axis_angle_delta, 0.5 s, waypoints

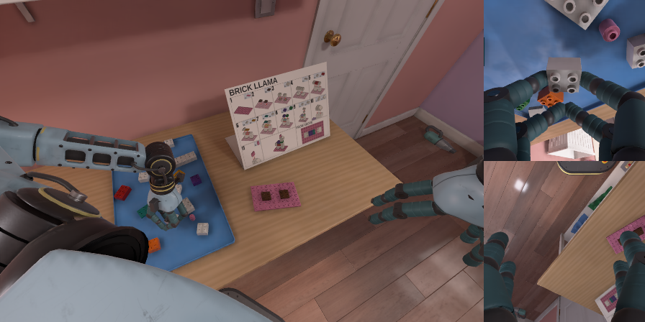R 360 -159 320, 0 0 -100, 0 100 0, 112, tips 19 -66 131, 19 66 131, -19 66 131, -19 -66 131. L 216 338 58, -33 -6 -94, 16 -99 1, 25, tips 18 20 130, 19 -21 131, -19 -4 125, -19 6 126. Base. Camera 118 37 643, 54 30 -79, 48 -88 0

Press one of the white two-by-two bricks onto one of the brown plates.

right position: 0.1 0.0 0.0; index: 0.0 0.0 0.0; middle: 0.0 0.0 0.0
left position: 11.5 -10.9 1.6; rotation: 0.01 -0.02 1.00 13.2; gripper: 1.0; thumb: 0.0 -2.6 -1.2; index: 0.0 3.9 -2.3; middle: 0.0 2.1 -1.4; ring: 0.0 -2.1 -1.4
base: 0.0 0.0 0.0
